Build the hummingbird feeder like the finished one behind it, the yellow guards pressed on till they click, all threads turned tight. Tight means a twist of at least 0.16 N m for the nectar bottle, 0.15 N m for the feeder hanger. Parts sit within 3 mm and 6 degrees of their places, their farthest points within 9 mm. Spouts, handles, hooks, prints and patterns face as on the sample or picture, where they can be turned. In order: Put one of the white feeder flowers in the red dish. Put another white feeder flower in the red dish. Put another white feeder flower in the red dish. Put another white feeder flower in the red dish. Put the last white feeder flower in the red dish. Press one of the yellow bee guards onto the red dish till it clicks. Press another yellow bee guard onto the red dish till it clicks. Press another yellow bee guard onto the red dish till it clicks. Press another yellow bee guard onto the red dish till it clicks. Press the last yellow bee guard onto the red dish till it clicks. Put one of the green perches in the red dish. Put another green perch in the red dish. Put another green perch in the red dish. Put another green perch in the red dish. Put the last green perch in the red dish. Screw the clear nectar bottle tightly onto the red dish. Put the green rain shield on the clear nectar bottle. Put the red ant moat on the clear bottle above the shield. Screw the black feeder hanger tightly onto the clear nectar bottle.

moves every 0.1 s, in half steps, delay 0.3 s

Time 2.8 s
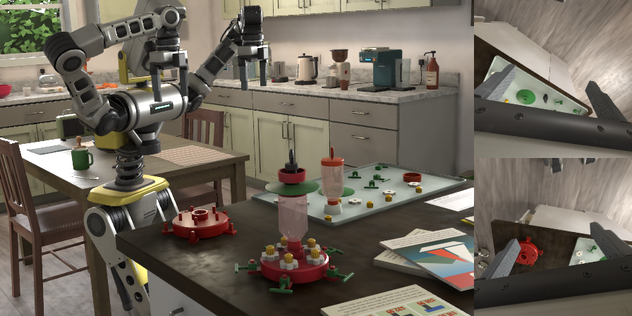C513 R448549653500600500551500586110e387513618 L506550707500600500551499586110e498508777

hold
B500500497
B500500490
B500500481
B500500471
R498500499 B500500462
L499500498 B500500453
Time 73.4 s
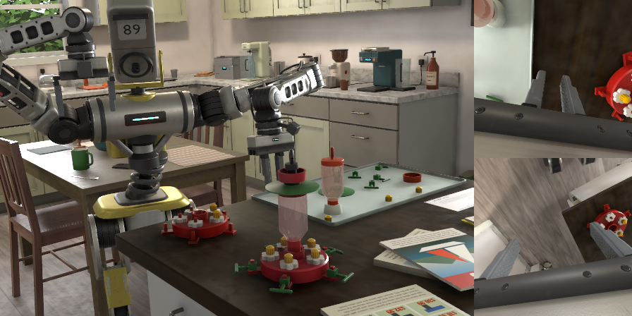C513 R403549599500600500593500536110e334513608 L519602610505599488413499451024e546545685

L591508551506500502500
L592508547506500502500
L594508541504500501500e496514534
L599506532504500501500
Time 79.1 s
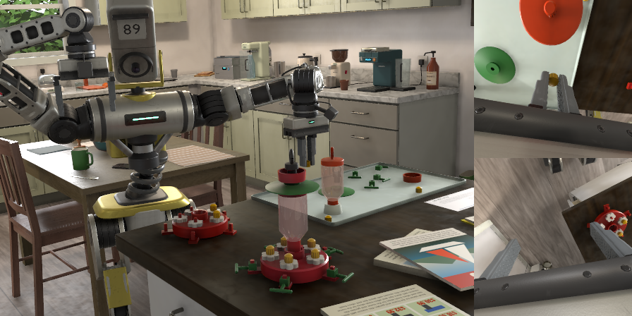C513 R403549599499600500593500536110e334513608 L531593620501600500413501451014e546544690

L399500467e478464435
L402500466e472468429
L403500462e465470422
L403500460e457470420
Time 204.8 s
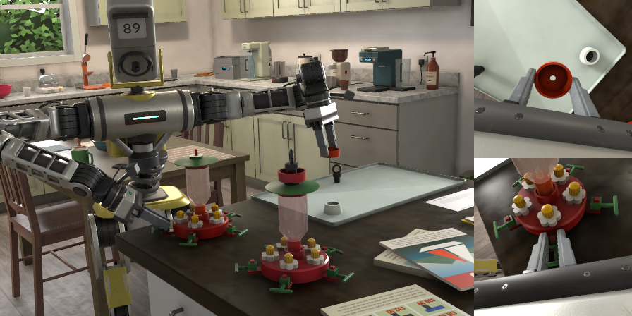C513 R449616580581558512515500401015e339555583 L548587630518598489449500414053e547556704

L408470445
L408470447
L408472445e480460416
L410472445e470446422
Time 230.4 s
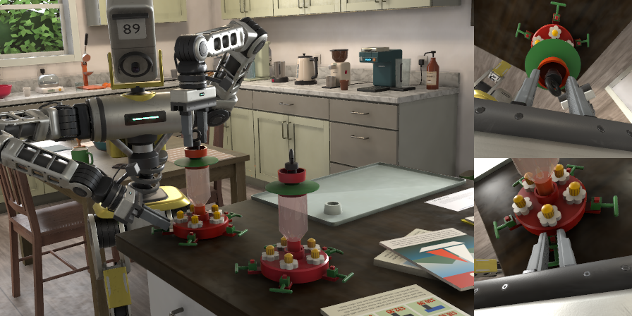C513 R449616580581558512515500401015e339555583 L468568582498600500461499408041e501508647

L500500500502400501500
L500500500502436501500
hold
hold
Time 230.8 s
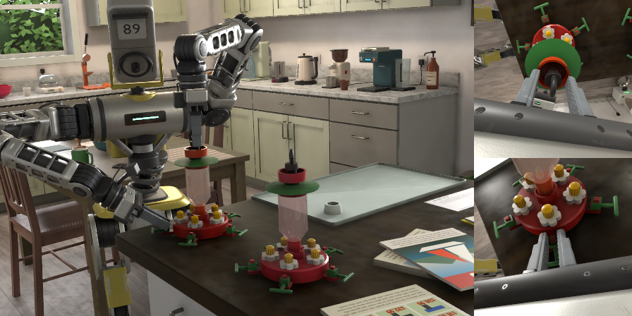C513 R449616580581558512515500401015e339555583 L468568582498600500539501408041e498506648

hold
hold
hold
L499500502
hold
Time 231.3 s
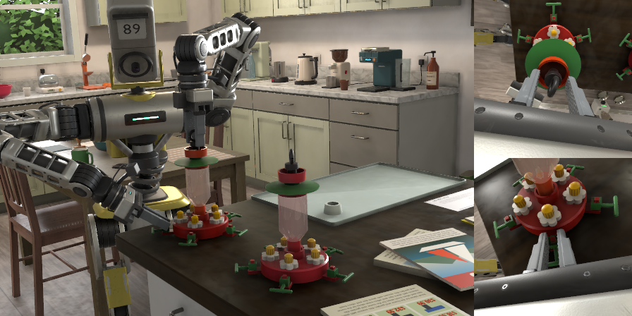C513 R449616580581558512515500401015e339555583 L468568582498600500548501412041e498506648

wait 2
L500500500500500500460
L500500500500500500460
L500500500500500500473
hold
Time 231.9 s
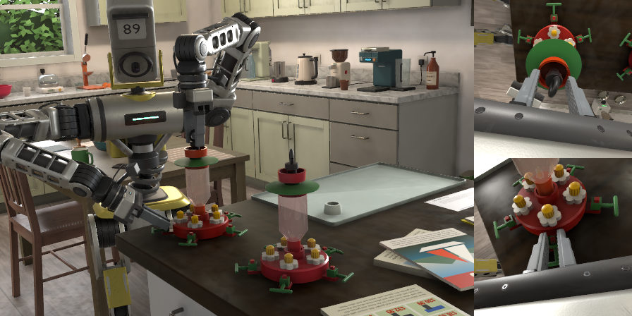C513 R449616580581558512515500401015e339555583 L468568583498600500548501412040e498506648

L500500500498524499500
L500500500498568499500
L500500500498598499500
L500502500498606499500
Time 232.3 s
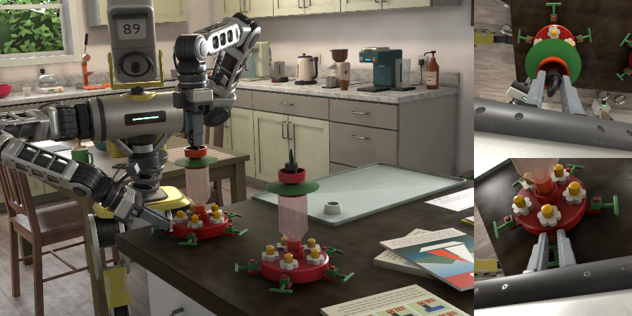C513 R449616580581558512515500401015e339555583 L468568583498600500546501411024e498506648

L500502500496608501500
L501502498496608501500
L501502498498608501500
L498502499498610501500
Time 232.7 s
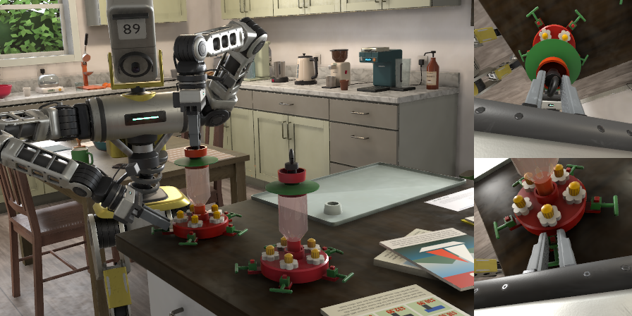C513 R449616580581558512515500401015e339555583 L468568583499600501476501403024e504511646

L498502499498610501500
L500500500497608503500e514518494
L500502500497608503500
L498500501498608501500
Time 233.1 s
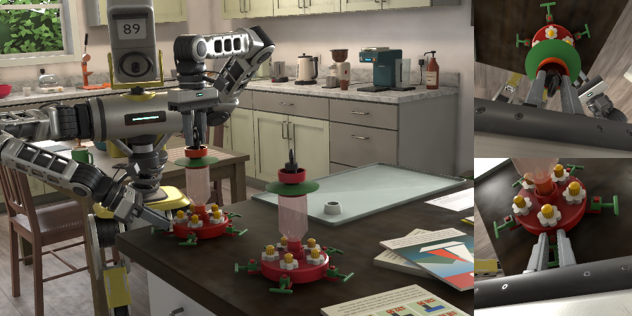C513 R449616580581558512515500401015e339555583 L468568583500600501412500452024e508517643

L498500499499608502500
L500502500499608502500
L500500500499608502500
L499500502499610502500e508516494
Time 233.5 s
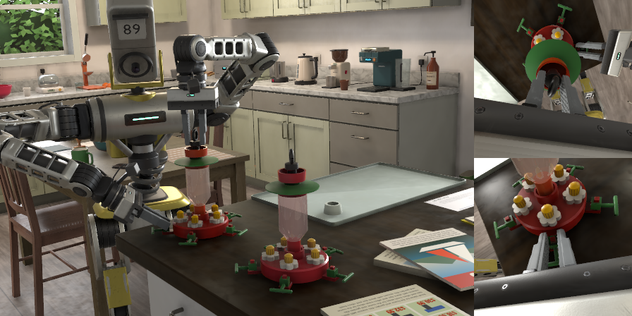C513 R449616580581558512515500401015e339556583 L468568583500600500405500532024e510521641

L500500500498610501500
L500500500498608501500
L500500500498608501500
L500500500498608499500
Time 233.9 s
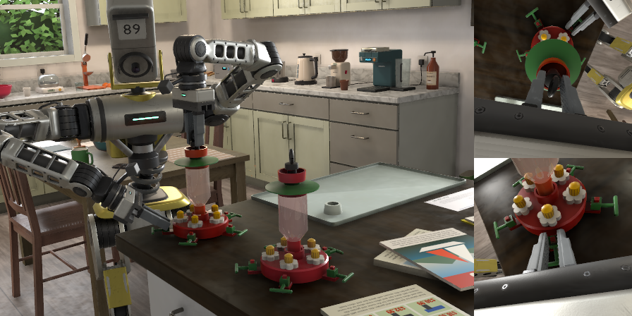C513 R449616580581558513515500401015e339555583 L468568583499600500459500591024e512525639

L500500500498608499500
L500500500498608501500e504512495
L500500500498610501500
L500500500496610501500
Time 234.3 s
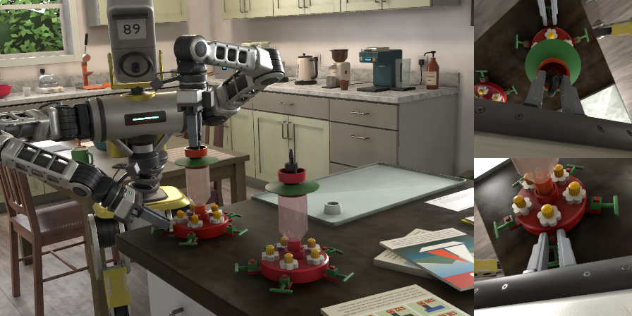C513 R449616580581558512515500401015e339555583 L468568583499600501539500592024e513530637

L499502498498608501500e502502501
L499502498498608501500
L498500499498608501500e502504501
L500500500498610501500
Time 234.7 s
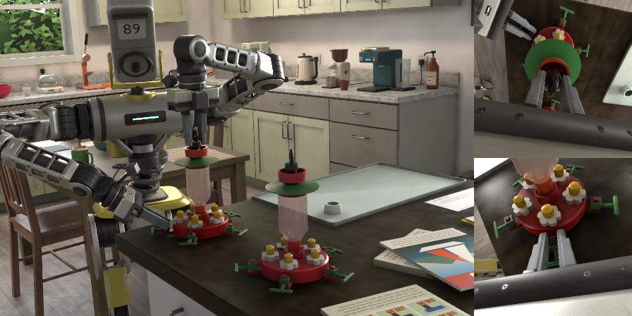C513 R449616580581558512515500401015e339555583 L468568583499600500594501534024e513532636

L500500500499584502500
L499500502499540502500
hold
hold
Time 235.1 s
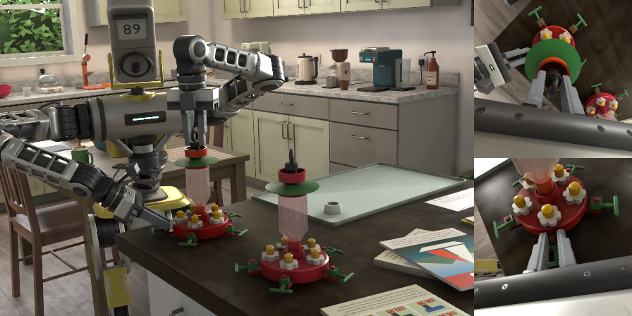C513 R449616580581558512515500401015e339556583 L468568582499600500590501456024e513534635

hold
L500500500502500501518
hold
hold
L500500500499500502500
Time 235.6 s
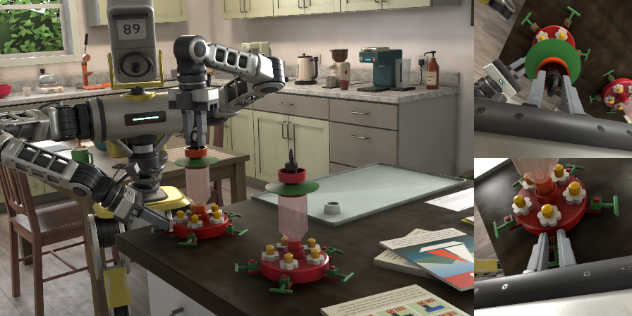C513 R449616580581558513515500401015e339556583 L468568583499600500585501448024e514534635

L500500500499476502500
L500500500502432501500
L500500500502400501500
L500500500502392499500e497480510
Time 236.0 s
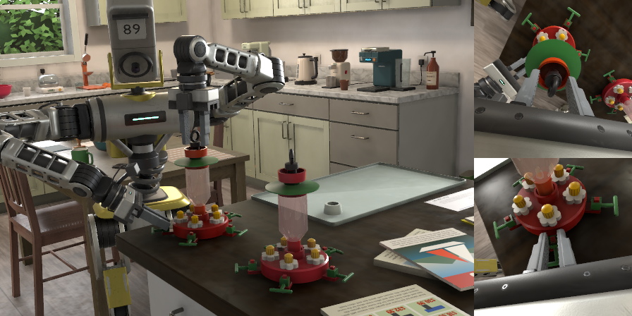C513 R449616580581558512515500401015e339555583 L468568583498600500586501450042e514534635

L500500500502392499500
L500500500502392501500
L500500500502390501500
L500500500502390501500e497480510
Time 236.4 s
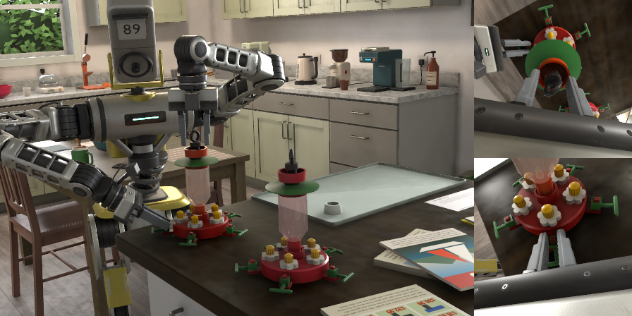C513 R449616580581558512515500401015e339556583 L468568583499600500598501520042e513530637

L500500500502392501500
L500500500502392501500
L500500500502392501500
L500500500502392499500e491476510
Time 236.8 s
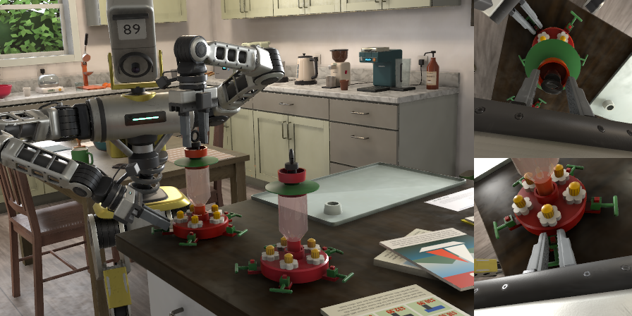C513 R449616580581558512515500401015e339555583 L468568583498600500552501586042e513527639

L500500500502390499500
L500498500500390500500
L500500500502392501500
L500500500502392501500e486476510
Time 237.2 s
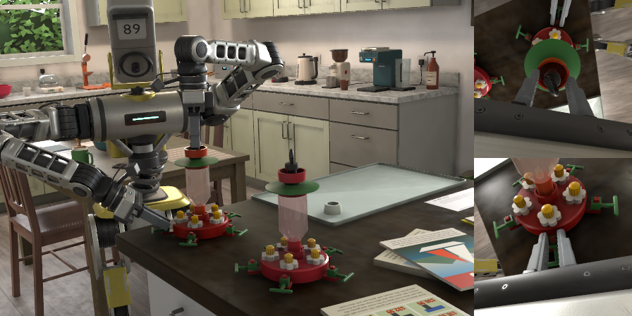C513 R449616580581558512515500401015e339555583 L468568583499600501472499596042e511522640

L498500499502392501500
L500500500502392501500
L500500500502392501500
L500500500502390499500
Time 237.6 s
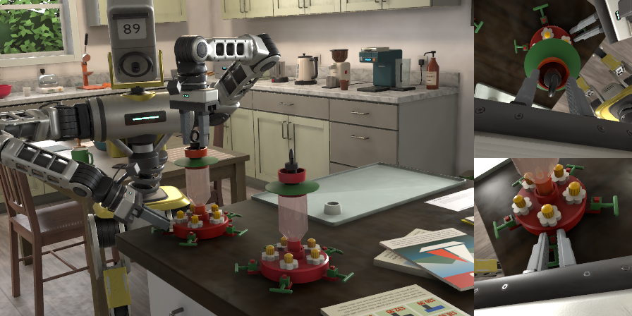C513 R449616580581558512515500401015e339555583 L468568583498600500411499545042e509517643

L500500500502390499500e478474512
L500500500502392501500
L500498500502392501500
L500500500502392501500
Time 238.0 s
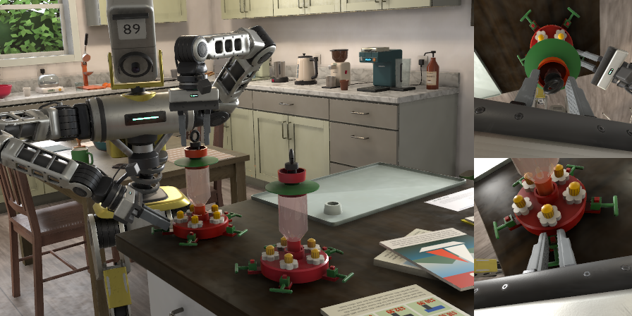C513 R449616580581558512515500401015e339555583 L468568583499600500407499464042e505513645

L500500500502392501500e471474512
L500500500502392501500e479482508
L500498500502392499500e493496502
L500500500502392499500e496498499
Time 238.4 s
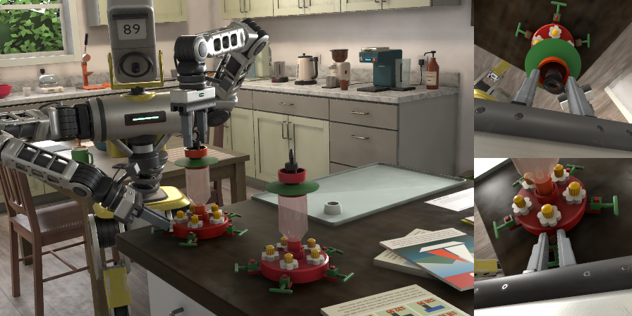C513 R449616580581558512515500401015e339555583 L468568583498600500462499407042e500508648

L500500500502416501500
L500500500502460501500
L500500500500490500500
hold
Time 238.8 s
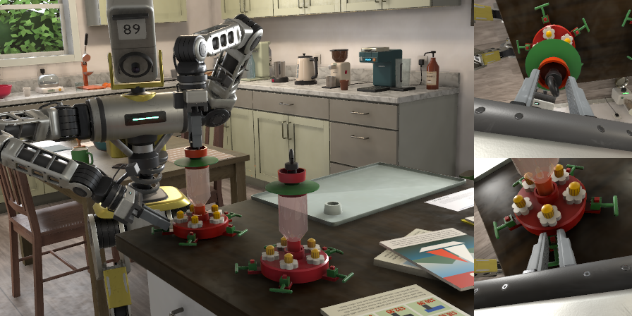C513 R449616580581558512515500401015e339555583 L468568583499600500540500408042e498506648

hold
L502500501500500500460
L500500500500500500460
L500500500500500500460
